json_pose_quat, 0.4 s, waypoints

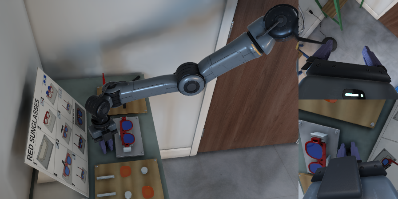R 478 -621 835, 6 18 -98, 93 -36 -1, 19. L 475 46 945, -10 -51 -85, -97 25 -3, 94. Base. Camera 951 -109 1811, -58 -40 -71, -60 80 4
{"right": {"position": [0.478, -0.621, 0.835], "rotation": [0.057, -0.823, -0.561, -0.074], "gripper": 0.019}, "left": {"position": [0.475, 0.046, 0.945], "rotation": [0.205, 0.585, -0.764, 0.179], "gripper": 0.094}, "base": [0.000, 0.000, 0.000]}

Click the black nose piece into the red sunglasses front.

{"right": {"rotation": [0.057, -0.823, -0.561, -0.073], "gripper": 0.000}, "left": {"position": [0.476, 0.046, 0.945]}}
